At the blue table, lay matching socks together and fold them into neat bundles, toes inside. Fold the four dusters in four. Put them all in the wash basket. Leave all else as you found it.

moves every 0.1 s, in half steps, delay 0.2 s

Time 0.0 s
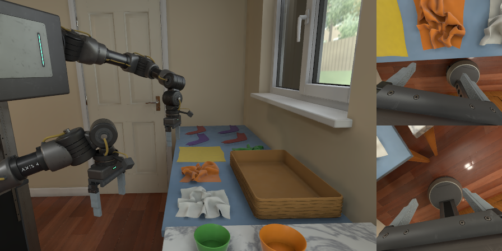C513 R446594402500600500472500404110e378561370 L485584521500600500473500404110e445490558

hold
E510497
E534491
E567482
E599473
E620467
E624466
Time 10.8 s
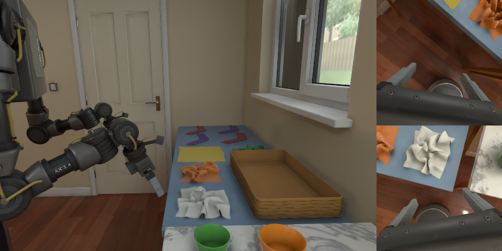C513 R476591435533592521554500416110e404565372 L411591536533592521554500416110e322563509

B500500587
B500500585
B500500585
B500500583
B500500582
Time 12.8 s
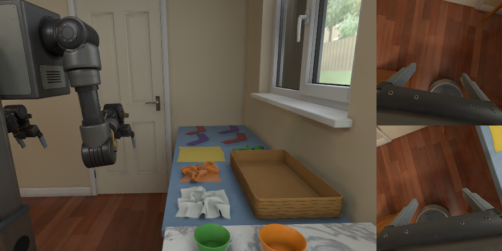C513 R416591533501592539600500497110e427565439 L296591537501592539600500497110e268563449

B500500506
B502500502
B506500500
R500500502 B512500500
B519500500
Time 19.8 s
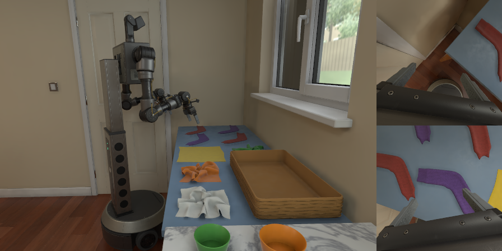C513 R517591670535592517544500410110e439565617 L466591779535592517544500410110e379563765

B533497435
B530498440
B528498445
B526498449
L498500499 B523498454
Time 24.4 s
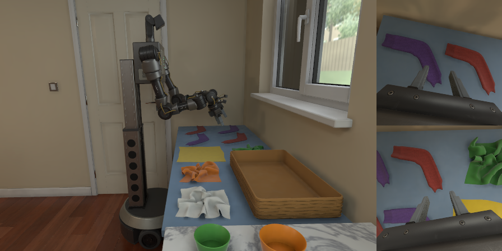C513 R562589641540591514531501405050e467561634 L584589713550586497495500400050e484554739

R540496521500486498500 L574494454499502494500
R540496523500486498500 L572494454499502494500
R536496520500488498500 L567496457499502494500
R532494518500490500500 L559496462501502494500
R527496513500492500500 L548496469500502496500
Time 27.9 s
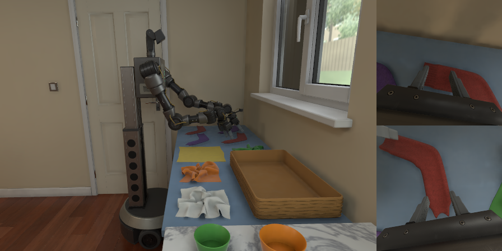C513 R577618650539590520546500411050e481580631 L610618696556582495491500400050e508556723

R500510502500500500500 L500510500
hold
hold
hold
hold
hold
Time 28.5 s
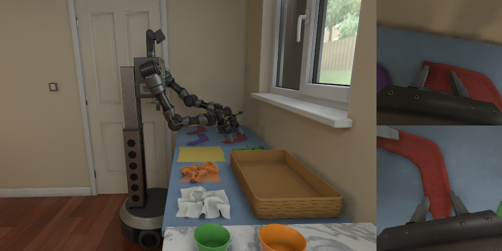C513 R577621650539590520546500411050e481581630 L610620696556582495491500400050e508555723

R500502500 L498502500
R500504500 L500504500
R500506500 L500506500
R498506500 L500506500
R498508500 L500506500
R498508500 L500506500
R500508500 L500506500
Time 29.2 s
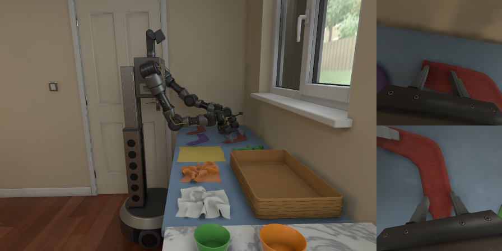C513 R577623650539590520546500411050e480581629 L610622696556583495491500400050e509554722

R498508500
L500504500
L500506500
L500506500
hold
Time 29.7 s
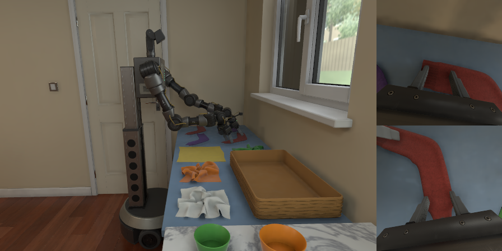C513 R577623650539590520546500411050e480581629 L610623696557582495491500400050e510554722

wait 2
R500508500500500502490 L500508500500500502490
R500508500500500502490 L500508496500500502490
R500508500500500502490 L501506492500500500490
L499506492502500500490
R500506500500500502493 L499506494
L498506496500500502500
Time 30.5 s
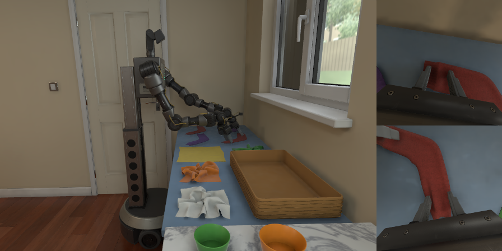C513 R577623650539590520546500411041e481581629 L610622695557582495491500400040e510553721

hold
hold
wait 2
R500508498500500500490 L500506500500500502490
R500508500500500500490 L500508496500500502490
R500506500500500502490 L501508494500500500490
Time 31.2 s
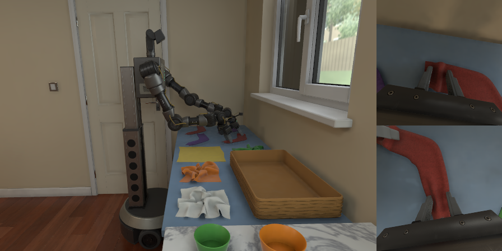C513 R577623650539590520546500411032e481581629 L610623694556582495491500400029e510552721

R500508500500500502494 L499506492
L499506494500500502497
hold
hold
hold
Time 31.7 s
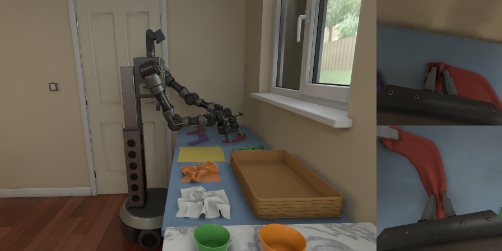C513 R577623650539590520546500411018e481581629 L610623693556582495491500400016e511551720

hold
R500508500500500502491 L498506498500500500492
R500508500500500502491 L498508498500500500492
R500508500500500500491 L500508498502500502495
hold
R500508498500500502495 L498506496
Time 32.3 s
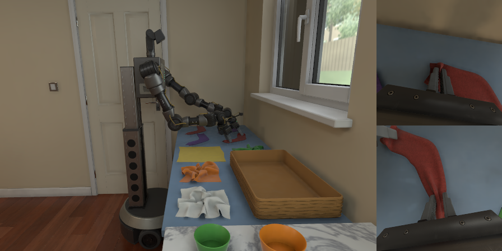C513 R577623650539590520546500411011e481581629 L610623693557582495491500400007e511550720

hold
L498506498500500500500
hold
hold
L500508500
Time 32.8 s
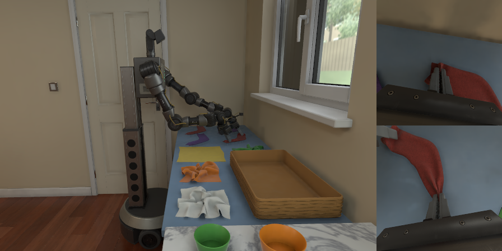C513 R577623650539590520546500411004e481581629 L610622692557582495491500400003e511551719

hold
hold
hold
hold
Re503500490
Re509498473
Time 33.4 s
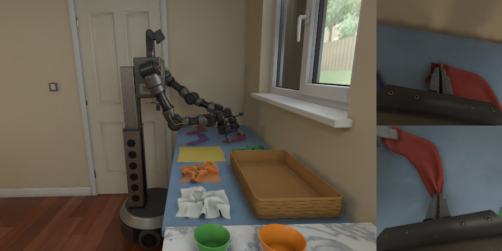C513 R577623650539590520546500411004e481581629 L610623692557582495491500400003e511550719

Re516496462
Re519494458
Re521490458
Re523488454
Re526484451
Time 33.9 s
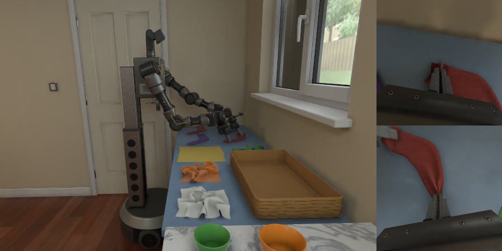C513 R577623650539590519546499411004e484579620 L610623692557582495491500400003e511550719

R500506500e528482449
Re530478449
Re530476449
Re532472449
Re532470449
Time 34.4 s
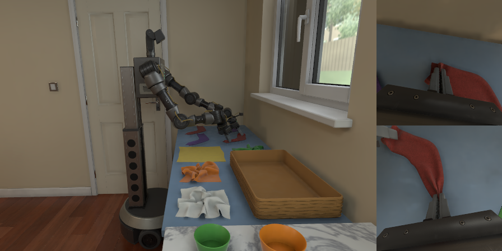C513 R577623650539590519546499411004e492575607 L610623692557582495491500400003e511550719

Re534466451
Re541456444
Re540454448
Re535458460
Re534456464
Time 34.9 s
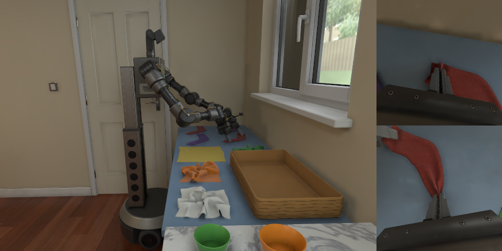C513 R577623650539590520546499411004e501566596 L610623692557582495491500400003e511550719

Re536452468
Re542442465
Re542442471
Re543438475
R500502498e538442480 L500502502
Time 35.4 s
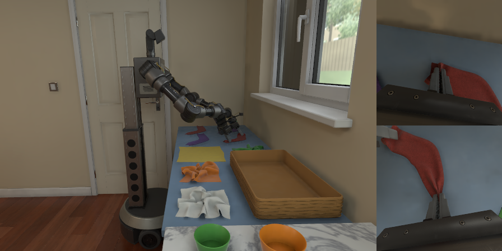C513 R577623650539590520546500411004e509555589 L610622692557582495491500400003e511551719

R498490498e519466488 L498490502
R496472498e509478489 L496472502e482530516
R494450499e508480487 L492450499
R490436501e510476485 L490436501
R490428503e514470487 L490428501
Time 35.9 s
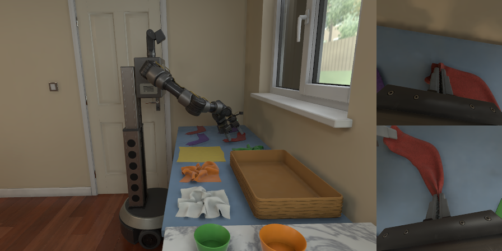C513 R576616650538590520546500411004e515545584 L609615692556583495491500400003e508556722

R490426503500500500500e517464490 L488428503
R483428508e521460494 L483430510
R474438519e522466502 L473440523
R466456534500496502500e519480514 L461456538500496500500
R458474548500494500500e522480523 L452476551500494500500
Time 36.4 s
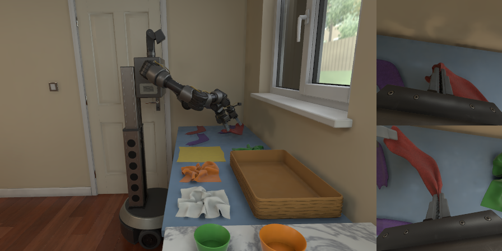C513 R572600652539590520546500411004e519537582 L605599694556582495491500400003e503562726

R456490553500494500500e525472525 L449492557500494500500
R454498553500494500500e525474529 L447500558
R454502553500494502500e524478535 L447502560500496500500
R452502553500494502500e524480539 L447504560500494500500
R453500555e525476545 L447504560502494500500
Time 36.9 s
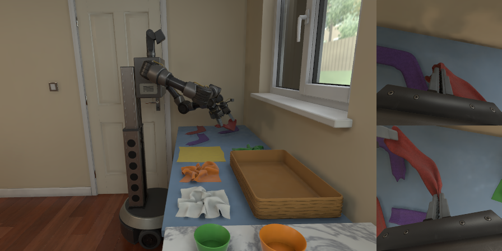C513 R561596665538590522550500413004e525531589 L592596708557582497495500400003e493573739

R451500557500494500500e523478549 L447504562502494502500
R454500555e522478551 L446502564500494500500
R454500553500494500500e520478553 L447502562500494500500
R456500549e518482556 L449502557500494500500
R454500549500494502500e517478562 L449502555
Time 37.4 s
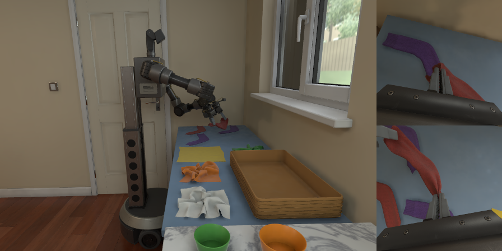C513 R547597680537590524554500416004e531525602 L576596725557582500500500400003e483579754

R454500551500494502500e515478566 L447502556502494500500
R453500555500494500500e510484568 L447502560502494500500
R453500555e510478572 L449502561500494500500
R454500551500496500500e506480573 L449502557500494502500
R454500549500494500500e500490568 L448502554
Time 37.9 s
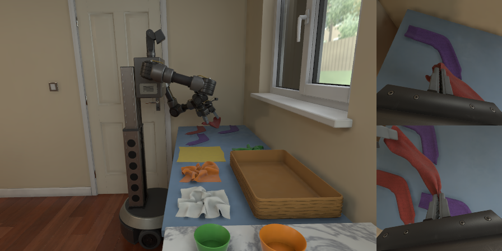C513 R536597694536590525557500418004e534520619 L562596739557582502505500400003e472582768

R454502551500494500500e498484574 L447502556500494500500
R454500553500494500500e495478578 L447502558500494500500
R456500551500494500500e492484572 L449500559502494500500
R461500544e487500559 L456502551502496500500
R468500535500496500500e489504545 L465502540500496500500
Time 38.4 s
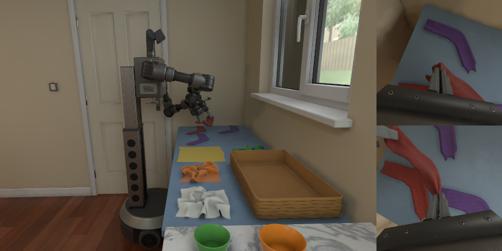C513 R524597707534590527561500421004e533516638 L549597754556582505509500400003e457584777

R477500524 L475502525
R486500515 L484500516
L493500509502498500500
hold
R500500500
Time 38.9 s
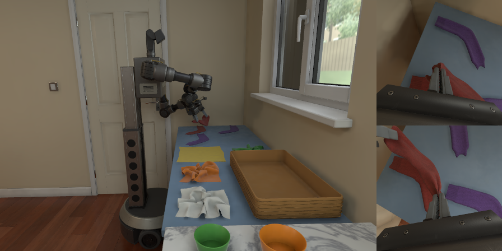C513 R520597712534590527562500422004e531517646 L544597759556583506510500401003e450585777

hold
hold
hold
Le491508477
Le483514454
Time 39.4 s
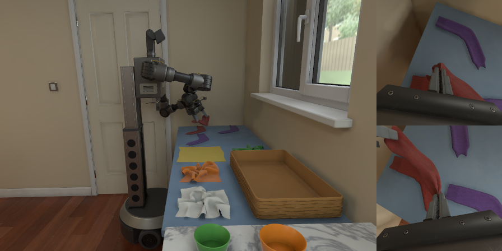C513 R520597712534590527562500422004e531517646 L544597759556582506510501401003e450584778

Le480516441
Le482512444
Le486510444
Le490508443
Le495506441
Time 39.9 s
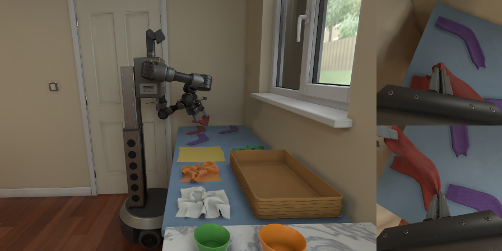C513 R520597712534590527562500422004e531517646 L544597759556583506510500401003e446588764

Le499504441
R500506500 L500504500
R500514500 L500512500
R500524500 L500524500
R500530500 L502532500
